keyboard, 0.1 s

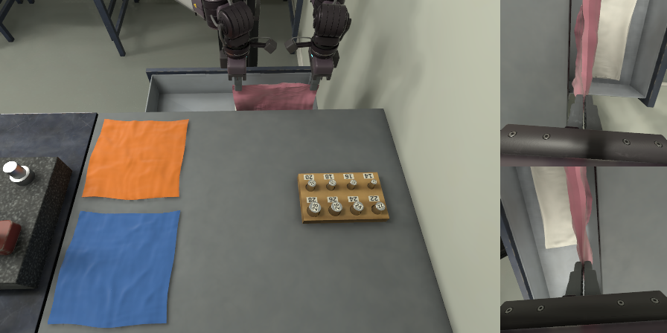R -30 656 641, 0 100 0, 1 0 -100, 2. L 190 656 644, 0 100 0, -1 0 100, 2. Base. Camera 1626, 1 87 49, 100 -1 0

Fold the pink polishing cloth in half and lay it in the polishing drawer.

R> f12 x1 L> f13 w1 x2
